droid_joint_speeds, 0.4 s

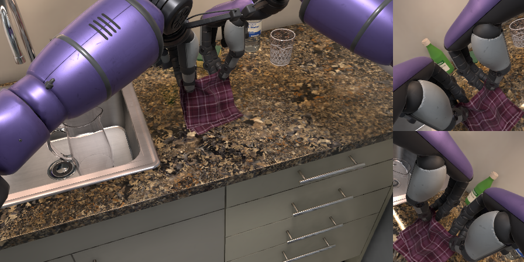R joints 63 6 -42 59 44 -69 3, 988 -30 112, -5 9 -99, 86 52 1, 0, tips 27 72 216, 41 96 219, 11 96 218, -18 75 98, -39 73 89. L joints 68 17 -65 75 38 -72 55, 962 68 110, 1 -11 -99, -100 0 -1, 0, tips 27 -70 215, 41 -96 219, 10 -96 217, -17 -75 98, -38 -74 89. Torso joints 588. Camera 113 202 713, 73 -13 -67, -21 -98 -4

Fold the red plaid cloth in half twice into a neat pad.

[-0.01, 0.06, 0.01, 0.40, -0.12, -0.19, 0.30, 1.00, 0.000, 0.000, 0.000, 0.000, 0.000, 0.000, 0.000, 0.000, 0.000, 0.000, 0.000, 0.000, 0.000, 0.000, 0.000, 0.06, 0.13, 0.08, 0.30, 0.02, -0.15, -0.01, 1.00, 0.000, 0.000, 0.000, 0.000, 0.000, 0.000, 0.000, 0.000, 0.000, 0.000, 0.000, 0.000, 0.000, 0.000, 0.000, 0.000]
